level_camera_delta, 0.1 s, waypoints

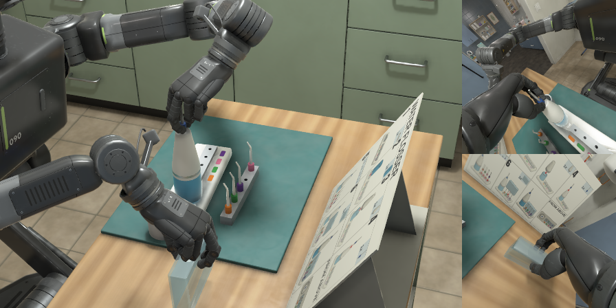R -98 847 861, 0 100 0, 96 0 -28, 28, tips 15 24 124, 24 67 126, 6 67 125, -10 43 56, -22 42 51. L -117 751 1116, -20 98 1, 72 14 68, 3, tips 15 -39 124, 24 -56 125, 5 -58 125, -10 -43 56, -22 -42 51. Base. Camera 954, -2 60 80, 100 4 0

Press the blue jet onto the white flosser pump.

R499499501500500500486t501515497i498492498m500493497r500499500l500500500 L499501500500500500497t503479491i497511496m501512494r500500500l501502502 B500501500
